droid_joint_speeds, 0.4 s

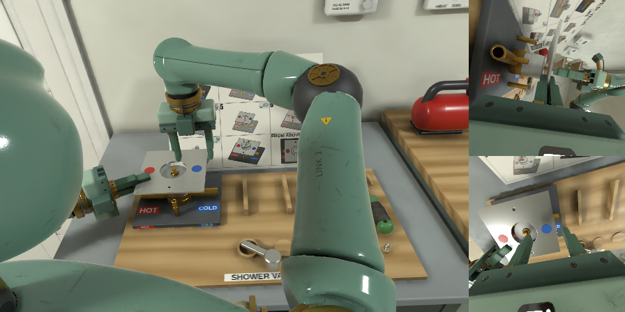R joints 120 15 -105 75 144 -105 90, 558 -77 158, -2 -2 -100, 0 -100 2, 60. L joints 60 48 -71 110 -16 8 -16, 529 36 114, 42 -91 -1, 1 -1 100, 4. Torso joints 264. Base. Camera -15 -179 599, 78 2 -62, -1 -100 -5

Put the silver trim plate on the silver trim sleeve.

[0.00, 0.00, 0.00, 0.00, 0.00, 0.00, 0.00, 0.46, 0.00, 0.00, 0.00, 0.00, 0.00, 0.00, 0.00, 1.00, 0.000, 0.000, 0.000, 0.000]
